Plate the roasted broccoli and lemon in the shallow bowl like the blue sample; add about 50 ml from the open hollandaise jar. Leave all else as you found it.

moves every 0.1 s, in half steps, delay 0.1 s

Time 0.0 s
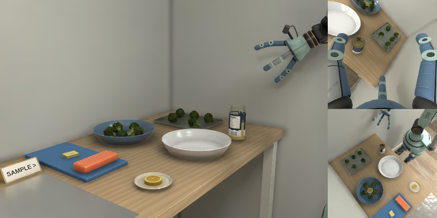C513 R592528556422556528532497595142t500418647i571541647m429541647e616466460

hold
B502502502
B506508508
B511517516
B516524523
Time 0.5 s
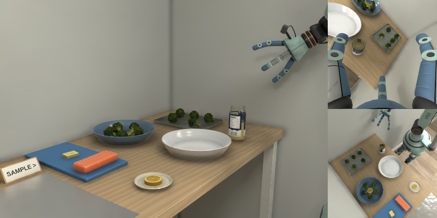C513 R587528555421555527530497595142t500418647i571541647m429541647e612466460

B519529528
B520531529
B519530529
B518527527
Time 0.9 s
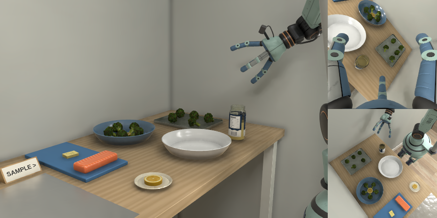C513 R564528548419556520521497598142t500418647i571541647m429541647e598466456

B514521521
B509514513
B504506506
hold
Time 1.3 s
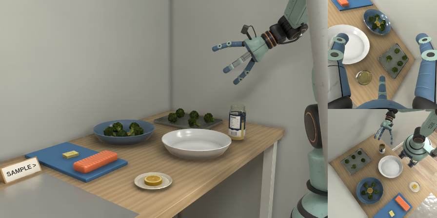C513 R552528543419556516517496599142t500418647i571541647m429541647e591466453

hold
hold
hold
hold
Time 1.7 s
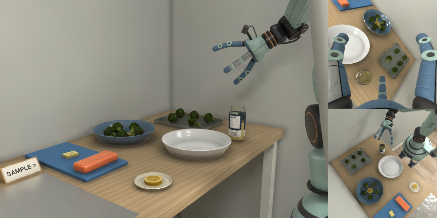C513 R553528544418556516517497599142t500418647i571541647m429541647e591466453

hold
R484506488492492494500t500504500i496498500m504498500
R464514474484484488500t500512500i490494500m510494500
R451524462478478482500i490494500m510494500
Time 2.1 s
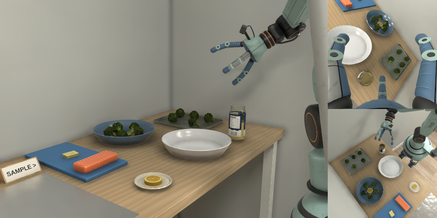C513 R549530541420560508511502599136t500424647i566538647m434538647e592466454

R442530451476472475500t500509499i491495499m509495499
R437534437476468468500t500506500i491495500m509495500
R434538428477464464500t500506500i490495500m510495500
R430546420482460460500t500506500i490494500m510494500
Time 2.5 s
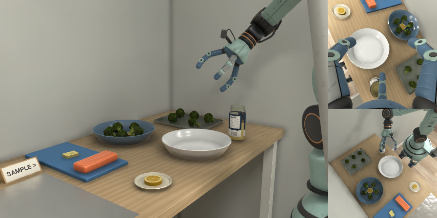C513 R536538527438576479491520598110t500434647i554531647m446531647e596465461

R432548419488460459500t500507500i490494500m510494500
R436550415496460460500t500507500i490494500m510494500
R437552413504460464500t500508500i490494500m510494500
R437554413511462468500t500508500i490494500m510494500
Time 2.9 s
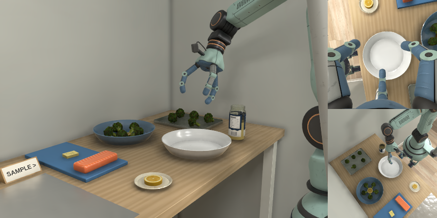C513 R523549509473589463470529591086t500443647i542524647m458524647e594466472

R437556413515462472500t500509500i490494500m510494500
R440552412518464478500t500509500i496497500m504497500
R438550411520464485500t500511500i496498500m504498500
R440550408523466492500i499500500m501500500
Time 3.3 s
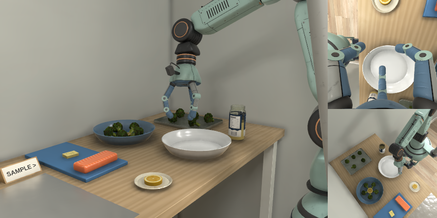C513 R509561491499596472451524584066t500455647i534519647m466519647e583469477

R443548405522468496500t500508498i487493496m513493496
R447546403522470501500t500504500i499499500m501499500
R452542406519472504500t500510498i489494497m511494497
R457538410517476507500t500501501i505503502m495503502
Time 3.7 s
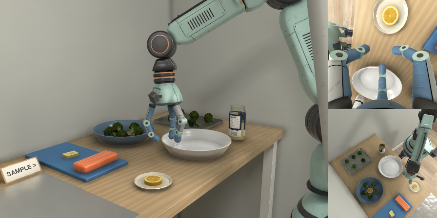C513 R497571471506599490433511573050t500464646i527516646m473516646e571472474

R463534414513478509500i505503501m495503501
R473526431510482510500
R481518447507488507500
R489510470
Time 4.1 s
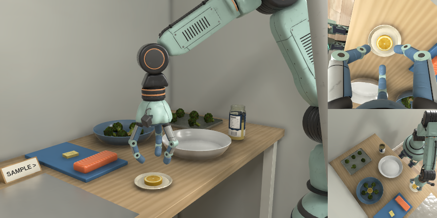C513 R490577456501600500423501564057t500463647i532518647m468518647e564475469

R496502492502498501500
hold
hold
hold
hold
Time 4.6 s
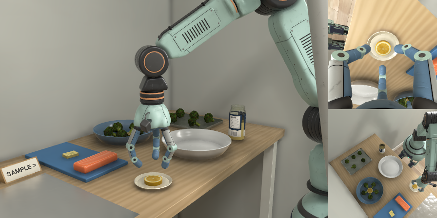C513 R489577455500600500422500563058t500463647i532519647m468519647e564475468

R500522507
R499544512
R499552509497500500500
R501544506
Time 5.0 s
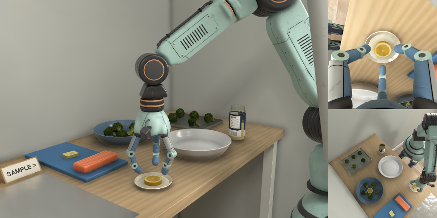C513 R489585456500600499422500563058t500463647i532519647m468519647e561477469

R500532503
R500524500
R500512500
hold
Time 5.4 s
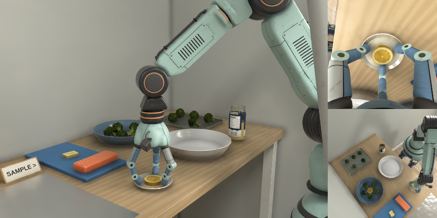C513 R489590457500600499422500563057t500463647i532519647m468518646e558478469

hold
hold
Rt500512500i490494500m510494500
hold
Rt500513500i490494500m510494500
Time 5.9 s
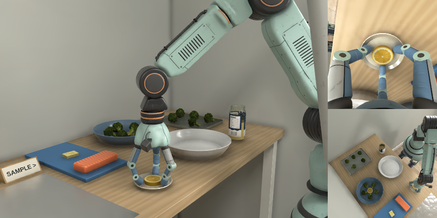C513 R489590457500600499422500563044t500471647i527515647m473516647e558478469

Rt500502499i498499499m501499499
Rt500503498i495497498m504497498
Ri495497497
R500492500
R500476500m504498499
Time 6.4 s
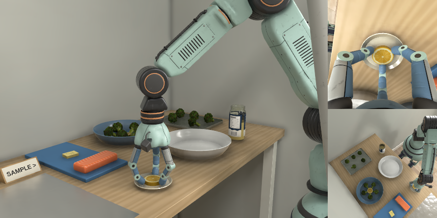C513 R489590457500600499422500563043t500471647i526515647m474515646e559478469

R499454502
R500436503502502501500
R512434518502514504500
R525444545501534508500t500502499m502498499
